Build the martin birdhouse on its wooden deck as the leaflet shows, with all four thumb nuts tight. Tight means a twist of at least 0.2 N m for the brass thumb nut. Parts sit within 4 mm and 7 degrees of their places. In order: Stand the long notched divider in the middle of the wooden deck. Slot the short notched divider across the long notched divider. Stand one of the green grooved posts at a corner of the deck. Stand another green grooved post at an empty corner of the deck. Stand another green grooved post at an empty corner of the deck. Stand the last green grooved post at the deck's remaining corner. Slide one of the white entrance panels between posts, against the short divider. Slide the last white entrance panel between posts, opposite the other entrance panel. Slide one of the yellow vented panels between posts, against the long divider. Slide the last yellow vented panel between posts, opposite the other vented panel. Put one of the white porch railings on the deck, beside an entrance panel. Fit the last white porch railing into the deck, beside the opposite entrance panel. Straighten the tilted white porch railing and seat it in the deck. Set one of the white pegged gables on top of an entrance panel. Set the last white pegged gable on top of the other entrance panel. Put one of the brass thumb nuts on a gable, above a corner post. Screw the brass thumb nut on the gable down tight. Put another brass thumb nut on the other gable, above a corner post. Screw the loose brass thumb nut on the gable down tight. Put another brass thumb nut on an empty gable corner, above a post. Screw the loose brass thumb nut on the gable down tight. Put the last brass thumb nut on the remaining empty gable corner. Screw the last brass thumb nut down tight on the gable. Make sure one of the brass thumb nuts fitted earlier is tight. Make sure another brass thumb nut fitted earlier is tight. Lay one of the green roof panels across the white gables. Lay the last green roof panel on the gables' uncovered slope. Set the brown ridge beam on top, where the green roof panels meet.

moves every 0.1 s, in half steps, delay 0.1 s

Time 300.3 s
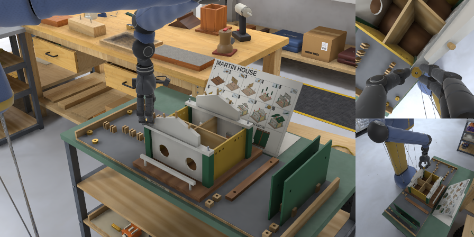C529 R466689607501600499477499403017t500480677i515519678m485520678e511550525

R500498500500592500500t500506497i500496498m500495498
R499500497500596500500t500510495i500491496m500489497
R499498497500598500500t500511496m500489497
R499496497501598498500t500511496i500490497m500489497
R499496497501598498500t500507498i500494498m500493498e503510484
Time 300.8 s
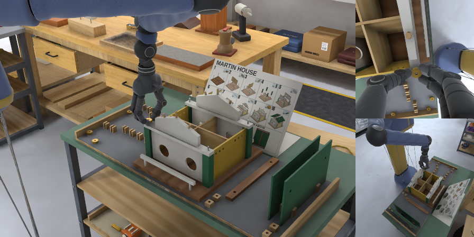C529 R467689606500600499409500459014t500482675i515518677m485520677e512557520

R497496497500598500500t500501500i500499500m500499500
R496496499500584500500t500499500i500502500m500501500
R497498501500516500500t500498500i500503500m500503500
R499498504500442500500e500486506
R498496506500410500500
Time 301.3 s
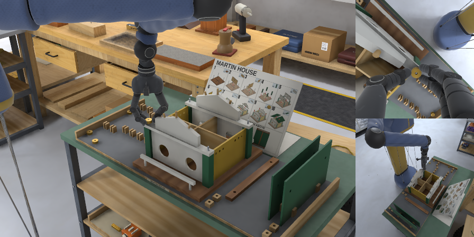C529 R467689606500600500401500490019t500480676i515521677m485522678e512557519

R496496505501406498500m500500499
R495498502501406498500m500499500
R496498501498406499500t500500499e498476516
R495496502498406499500
R494496504500404500500
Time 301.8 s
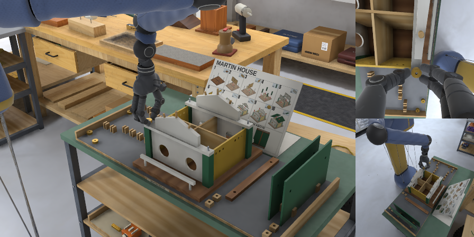C529 R467688607501600499447500415019t500480675i515521677m485522678e511551524

R493498502500416500500t500501502i500501501m500501501e499490502
R496496501500450500500t500501502
R498498499500494500500m500501500
R500496500500546500500t500501499i500496499m500496499e503508491
R499498497500584500500t500507497i500491498m500490498
